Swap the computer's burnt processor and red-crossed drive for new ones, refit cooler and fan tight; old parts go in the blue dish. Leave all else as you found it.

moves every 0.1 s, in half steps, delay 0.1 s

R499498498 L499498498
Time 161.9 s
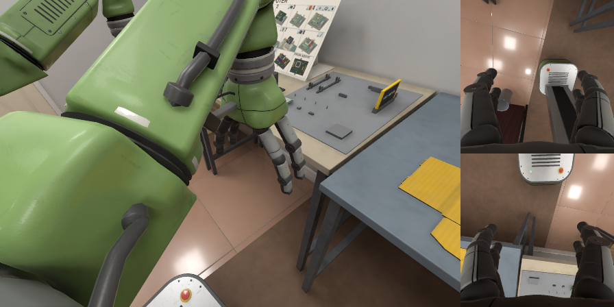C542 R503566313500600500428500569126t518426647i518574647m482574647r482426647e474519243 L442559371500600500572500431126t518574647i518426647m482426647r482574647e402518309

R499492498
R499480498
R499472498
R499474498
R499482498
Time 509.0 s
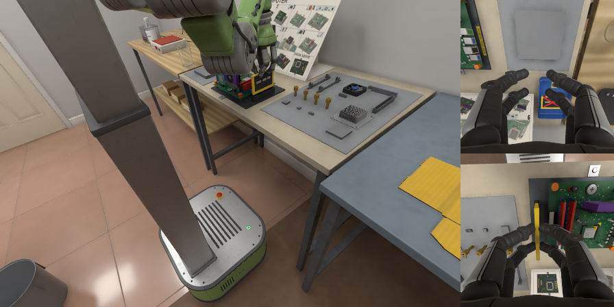C542 R519575433500600500443500582000t518492646i518508646m482508646r482492646e494535363 L476563526500600500443500582028t518522646i518478647m482477647r482522646e444517458

R499498498
hold
R499502498
R499508498
R499510498
R499510498
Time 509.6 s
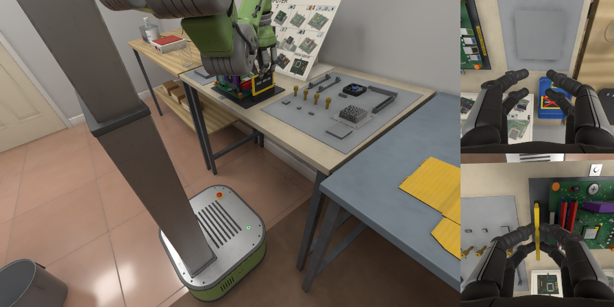C542 R519576433500600500443500582000t518492646i518508646m482508646r482492646e494535363 L476563526500600500443500582028t518522646i518478647m482477647r482522646e444517458

R501510497
R500512496
R498512496
R499510498
R499510498
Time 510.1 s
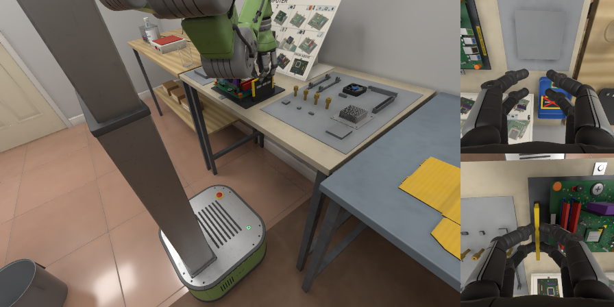C542 R519580433500600500443500582000t518492646i518508646m482508646r482492646e494537363 L476563526500600500443500582028t518522646i518478647m482477647r482522646e444517458

R499510498
R499510498
R501508497
R500508496
R499498498
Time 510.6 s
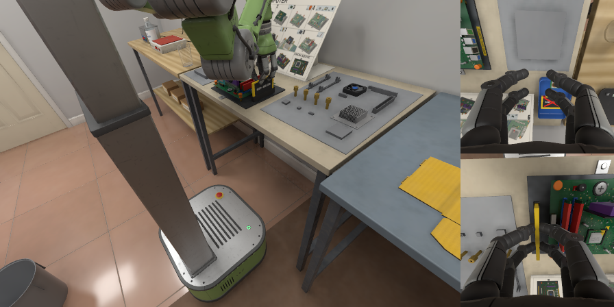C542 R519582433500600500443500582000t518492646i518508645m482508646r482492646e494537363 L476563526500600500443500582028t518522646i518478647m482477647r482522646e444517458

R501498497
R501500497
hold
hold
hold
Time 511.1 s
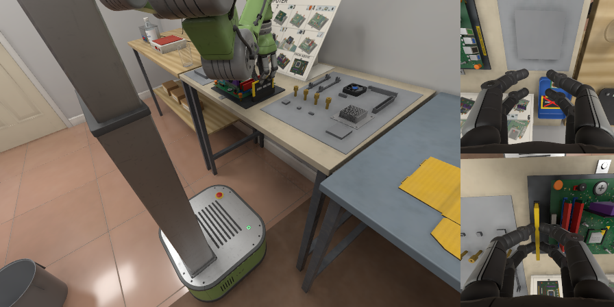C542 R519582433500600500443500582000t518492646i518508645m482508646r482492646e494537363 L476563526500600500443500582028t518522646i518478647m482477647r482522646e444517458

Rt500524486i500466477m500468481r500532481
Rt500511495i500483492m500484493r500515493
Rt500499500i500499500m500499500r500501500
Rt500499500i500501500m500501500r500499500
Rt500499500i500501500m500501500r500499500
R501498497t500499499i500501499m500502499r500499499
R499480498t500497499i500503499m500503499r500497499
R499462498t500493500i500508500m500507500r500492500
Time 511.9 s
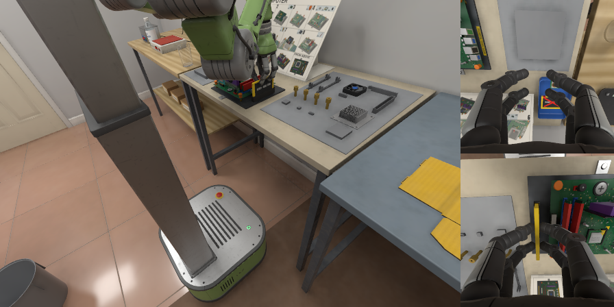C542 R519581433500600500443500582006t518489646i518511646m482511646r482489646e494537363 L476563526500600500443500582028t518522646i518478647m482477647r482522646e444517458

R499458498i500507501r500493501
R500466496i500504501
R504472494
R512476488t500498500i500502500m500502500r500498500
R526486476
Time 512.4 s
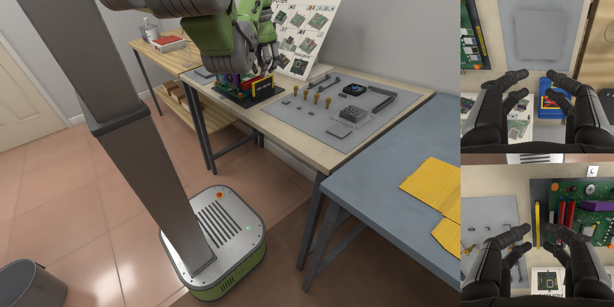C542 R519572433500600500443500582020t518482646i518518646m482518646r482482647e494534364 L476563526500600500443500582028t518522646i518478647m482477647r482522646e444517458

R541494465t500497500i500503500m500503500r500497500
R557498451t500497500i500503500m500503500r500497500
R568500443t500497500i500503500m500503500r500497500
R572502437t500496500i500505500m500504500r500496500
R575502438i500503500
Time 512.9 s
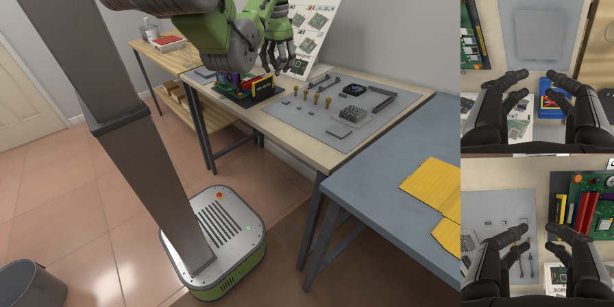C542 R531571423500600501443499582027t518478646i518521646m482521646r482479647e495532359 L476563526500600500443500582028t518522646i518478647m482477647r482522646e444517458

R575502438t500495500i500505500m500505500r500495500
R575500438t500497500i500503500m500503500r500497500
R575500438t500495500i500506500m500506500r500494500
R575502438t500498500i500503500m500503500r500497500
R575502438t500494500i500506500m500506500r500494500
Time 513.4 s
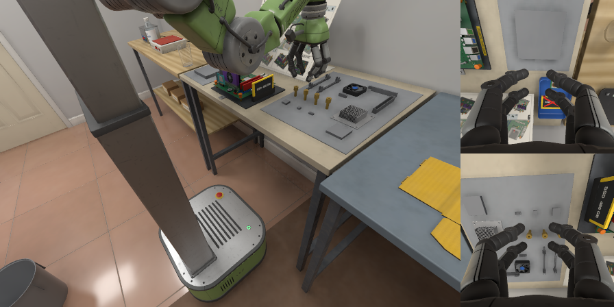C542 R551571407499600501443499582040t518472646i518528646m482527647r482473647e497531357 L476563526500600500443500582028t518522646i518478647m482477647r482522646e444517458

R574500436499502498500t500497500i500503500m500503500r500497500
R572500437t500494500i500506500m500506500r500494500
R573500439t500498500i500503500m500503500r500497500
R566508447t500495500i500505500m500505500r500495500
R554520455t500498500i500503500m500503500r500497500
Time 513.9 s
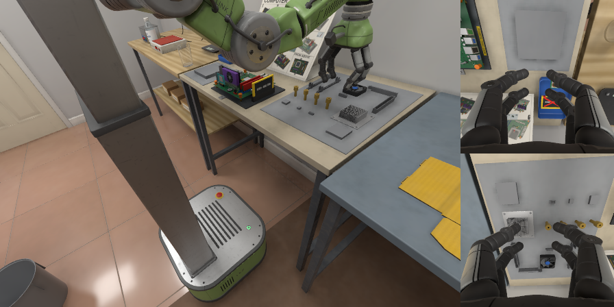C542 R571572391499600501444499583053t518465646i518534646m482534647r482466647e505530358 L476563526500600500443500582028t518522646i518478647m482477647r482522646e444517458

R537534467t500496500i500504500m500504500r500496500
R524546480
R511548490t500497500i500503500m500503500r500497500
R501540497
R497522499
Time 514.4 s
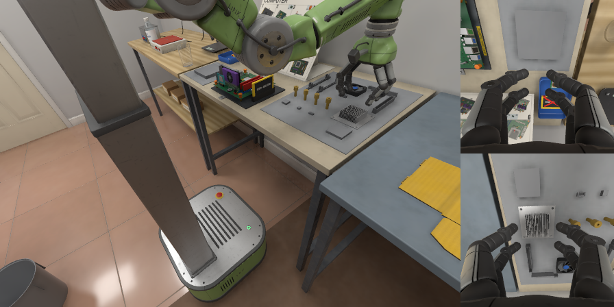C542 R581581384499600500443500582062t518461646i518539646m482539647r482461647e510533357 L476563526500600500443500582028t518522646i518478647m482477647r482522646e444517458

hold
Re500478500
hold
hold
hold
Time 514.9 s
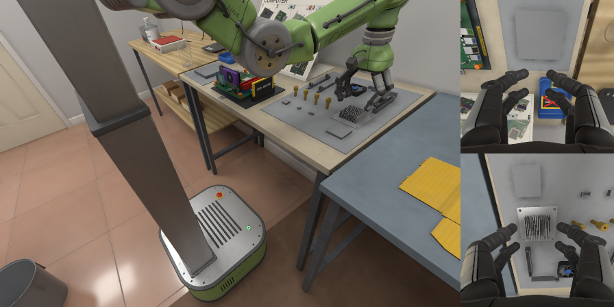C542 R581584384500600500444500583064t518460646i518540646m482540647r482460647e509533357 L476563526500600500443500582028t518522646i518478647m482477647r482522646e444517458

hold
hold
Re503482501
hold
R497498499
hold
hold
hold
Re503482501
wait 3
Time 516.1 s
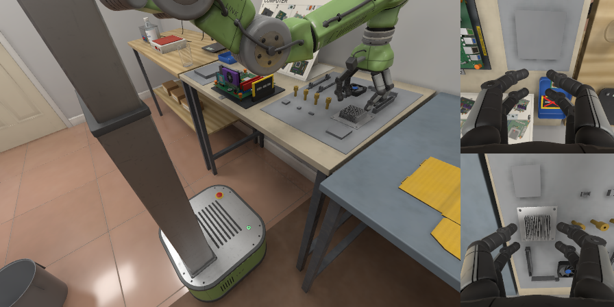C542 R581584384500600500444500583064t518460646i518540646m482540647r482460647e509532357 L476563526500600500443500582028t518522646i518478647m482477647r482522646e444517458

R497514499
R497530499
R499534498
R499532498500498500500
R499528498
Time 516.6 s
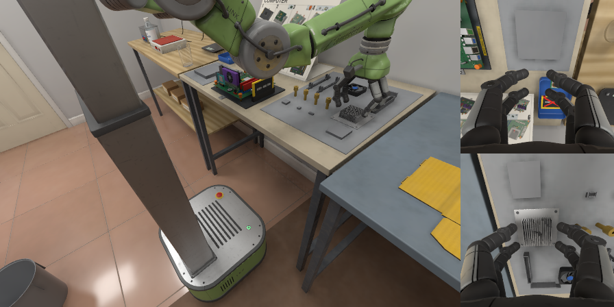C542 R581590384500600500443500582064t518460646i518540646m482540647r482460647e508534357 L476563526500600500443500582028t518522646i518478647m482477647r482522646e444517458

R499524498
hold
R499504498
hold
hold
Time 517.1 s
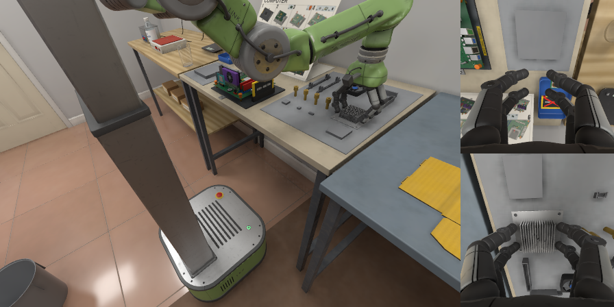C542 R581594384500600500443500582064t518460646i518540646m482540647r482460647e508535357 L476563526500600500443500582028t518522646i518478647m482477647r482522646e444517458

Rt500503500i500497500m500497500r500503500
R497498499t500508500i500495500m500495500r500505500
Rt500505500i500495500m500495500r500505500
Rt500505500i500495500m500495500r500505500
Rt500504500i500495500m500495500r500505500
Rt500501500i500495500m500495500r500505500
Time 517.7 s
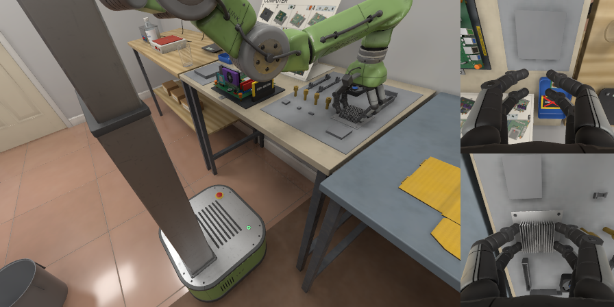C542 R580594384500600500443500582052t518466647i518535647m482535647r482466647e508535357 L476563526500600500443500582028t518522646i518478647m482477647r482522646e444517458

Rt500508499i500488498m500488498r500512498
Rt500517495i500476493m500475493r500524493
Rt500524492i500466488m500466488r500534488
Rr500533488
Rt500522493i500468489m500468489r500531489
R499498498t500521494i500469490m500469490r500530490
Rt500520494i500470490m500470490r500529490
R499496498
R499484498i500471491r500528491
R499468498m500471491e503484501 Le501502502
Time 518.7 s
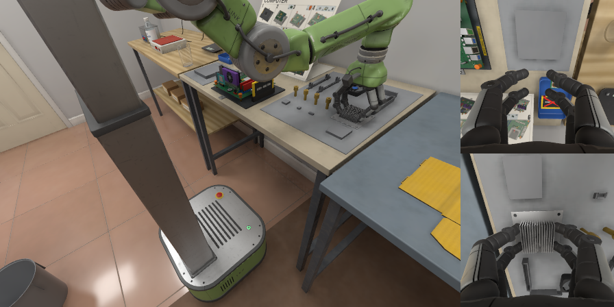C542 R580594384500600500443500582048t518469646i518532646m482532646r482469646e508535357 L476563526500600500443500582028t518522646i518478647m482477647r482522646e444517458

R500454500
R500444500
R496430502
R494420505
R487428515
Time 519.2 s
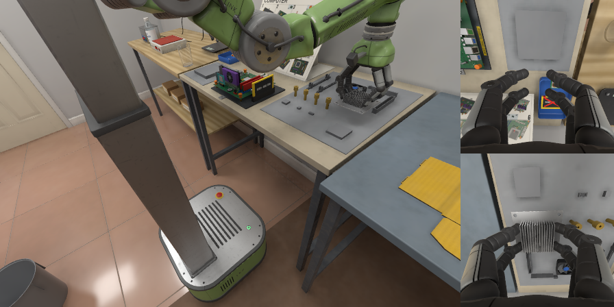C542 R580579384500600500443500582048t518469646i518533646m482532646r482469646e509531357 L476563526500600500443500582028t518522646i518478647m482477647r482522646e444517458

R478446524
R465464539
R451478552
R437490567
R428496578
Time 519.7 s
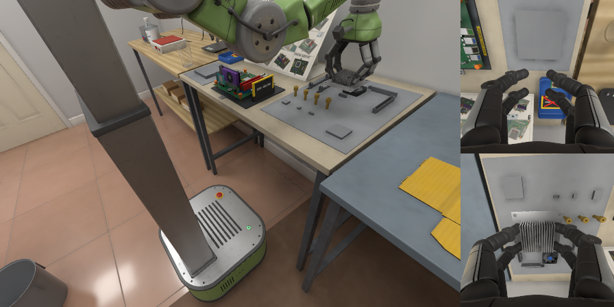C542 R572569394500600500443500582048t518469646i518533646m482532646r482469646e507527359 L476563526500600500443500582028t518522646i518478647m482477647r482522646e444517458

R424498582
R422498583
R422500583
R424498582
R422498583
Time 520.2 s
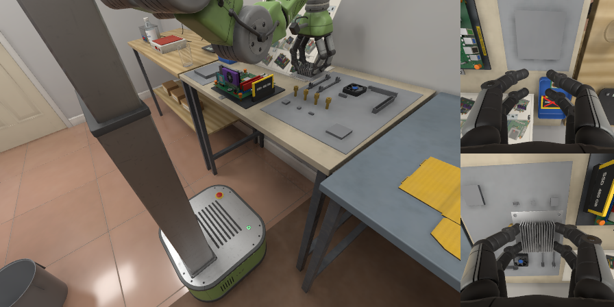C542 R552569416501600499443501582048t518469646i518533646m482532646r482469646e501528362 L476563526500600500443500582028t518522646i518478647m482477647r482522646e444517458

R422498583
R423498585
R423496585
R422496583
R422498583
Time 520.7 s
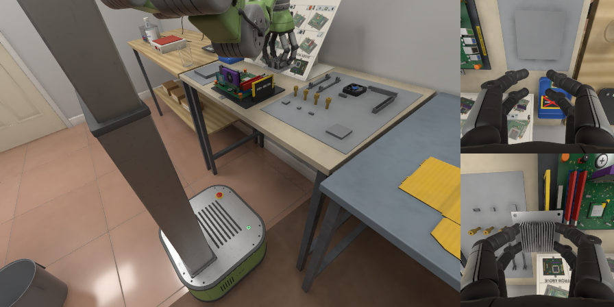C542 R531568439501600499443501582048t518469646i518533646m482532646r482469646e500529371 L476563526500600500443500582028t518522646i518478647m482477647r482522646e444517458

R422498583e492490557 Le501502502
R424496582
R430496577
R440498566
R454504548
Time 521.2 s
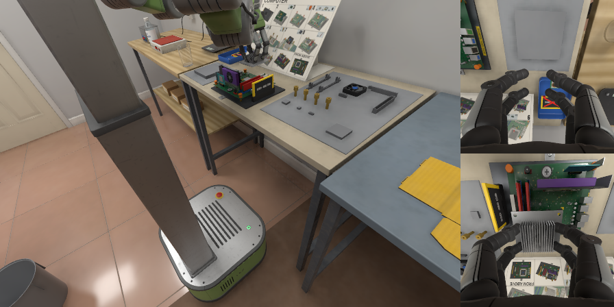C542 R511569461500600499443501582048t518469646i518533646m482532646r482469646e497527387 L476563526500600500443500582028t518522646i518478647m482477647r482522646e444517458

R469514532
R482524517
R493528508
R498518501
hold
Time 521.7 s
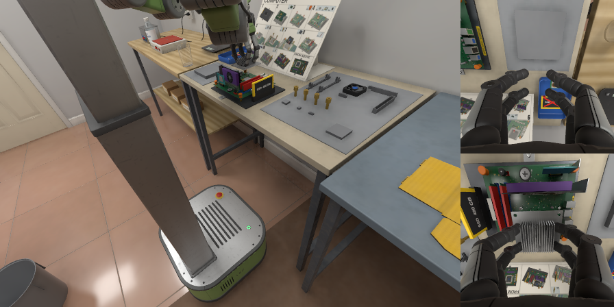C542 R505574468500600500443500582048t518469646i518533646m482532646r482469646e495527393 L476563526500600500443500582028t518522646i518478647m482477647r482522646e444517458

R501498497
R501498497
hold
hold
hold
R501498497
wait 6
R500498496
hold
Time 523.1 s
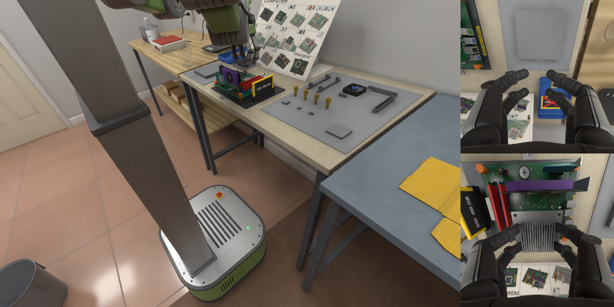C542 R505574468500600500443500582048t518469646i518533646m482532646r482469646e495528392 L476563526500600500443500582028t518522646i518478647m482477647r482522646e444517458

hold
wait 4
R498512496
R497528495500502500500
R497534495
R498532496
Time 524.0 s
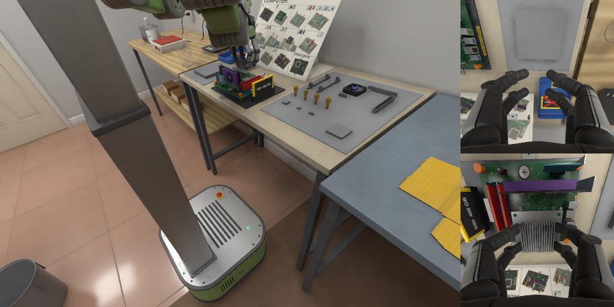C542 R505578467500600500443500582048t518469646i518533646m482532646r482469646e495529392 L476563526500600500443500582028t518522646i518478647m482477647r482522646e444517458

R498526496
R500520496
hold
R501502497
R499498498
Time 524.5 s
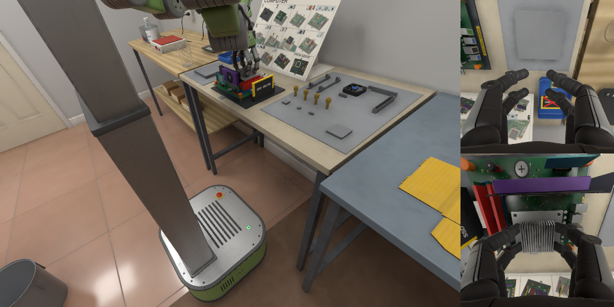C542 R505584467500600500444500583048t518469646i518533646m482532646r482469646e495531391 L476563526500600500443500582028t518522646i518478647m482477647r482522646e444517458

hold
hold
R501502497
R501508497
R499510498
R498510496
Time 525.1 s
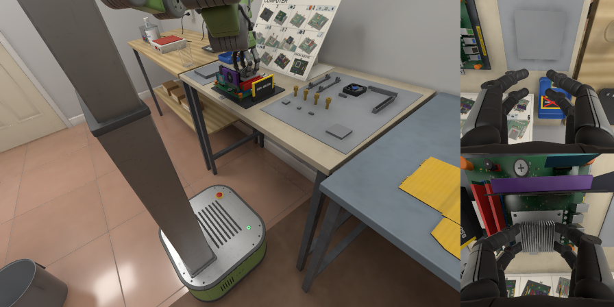C542 R505585467500600500444500583048t518469646i518532646m482532646r482469646e495531391 L476563526500600500443500582028t518522646i518478647m482477647r482522646e444517458

R499510498
R501510497
R500510496
R500508496
hold
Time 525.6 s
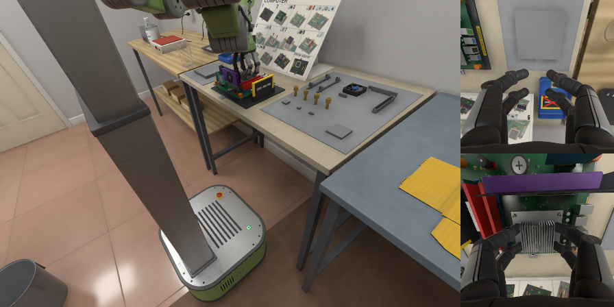C542 R505588467500600500444500583048t518469646i518532646m482532646r482469646e495531390 L476563526500600500443500582028t518522646i518478647m482477647r482522646e444517458

R499498498
hold
hold
hold
hold
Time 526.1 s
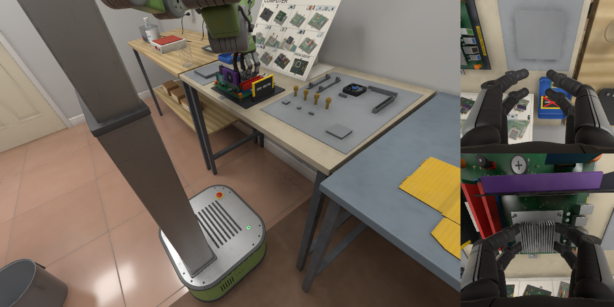C542 R505588467500600500444500583048t518469646i518532646m482532646r482469646e495531390 L476563526500600500443500582028t518522646i518478647m482477647r482522646e444517458

hold
Rt500510498i500485497m500485497r500515497
R501498497500498500500t500499500i500499500m500499500r500501500
Ri500501500m500501500r500499500
R500500496499500498500t500499500i500501500m500501500r500499500
Rt500499500i500502500m500502500r500499500
R498496496500500500500t500498500i500502500m500502500r500498500
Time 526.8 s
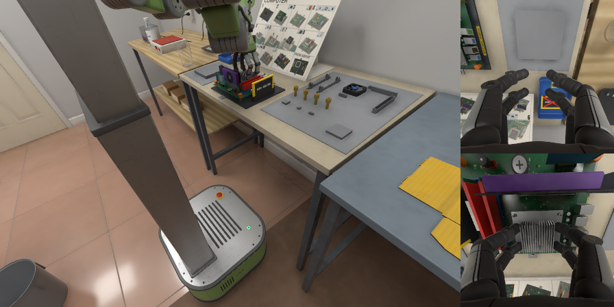C542 R505588467500600500443500582052t518467646i518535646m482535647r482466647e495531391 L476563526500600500443500582028t518522646i518478647m482477647r482522646e444517458

R499478498t500494500i500506500m500506500r500494500
R499456498i500505500m500505500
R501440497i500503500m500503500
R502434495
R509444491
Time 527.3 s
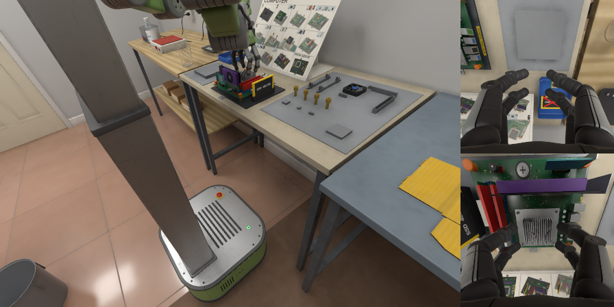C542 R505581467500600500443500582063t518461646i518540646m482540647r482461647e495530391 L476563526500600500443500582028t518522646i518478647m482477647r482522646e444517458

R518462483t500502500i500498500m500498500r500502500
R532478474500496500500t500505499i500493499m500493499r500508499
R541490465500490500500t500502500i500498500m500498500r500502500
R547498463498486501500t500503500i500496500m500496500r500504500
R546500461497484499500t500510499i500487498m500487498r500513498
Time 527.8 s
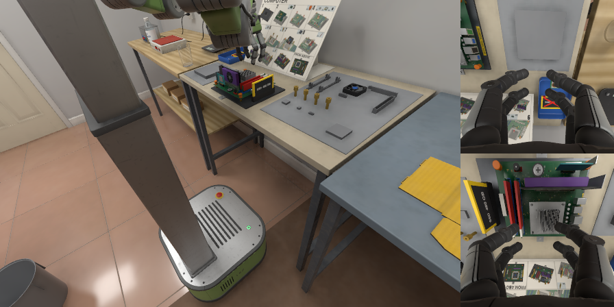C542 R511571462500600501440500580056t518464646i518536646m482536646r482465646e497528388 L476563526500600500443500582028t518522646i518478647m482477647r482522646e444517458

R546500461499482498500t500504500i500496500m500496500r500503500
R547500463500484500500t500505500i500492499m500492499r500508499
R548500462500484500500t500500501i500501501m500501501r500498501
R547502460499484498500t500503500i500495500m500494500r500506500
R546500461499484498500t500511497i500484496m500484496r500516496
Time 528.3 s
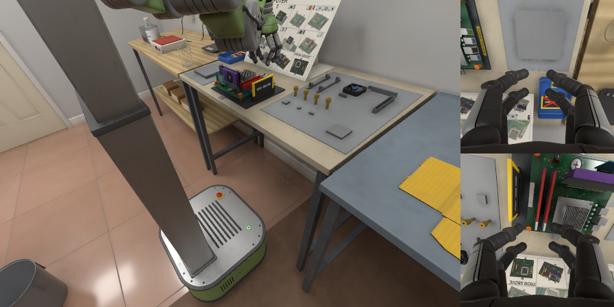C542 R524572452500600500429500570041t518471646i518527646m482528646r482473646e500529381 L476563526500600500443500582028t518522646i518478647m482477647r482522646e444517458

R546500461500484500500t500504501i500497501m500497501r500503501
R547500463500482500500t500499501i500501501m500501501r500499501
R548502462499482498500t500503500i500495500m500495500r500505500
R546500461499484498500t500502501i500500501m500500501r500500501
R546502461500486500500t500503500i500497500m500497500r500504500
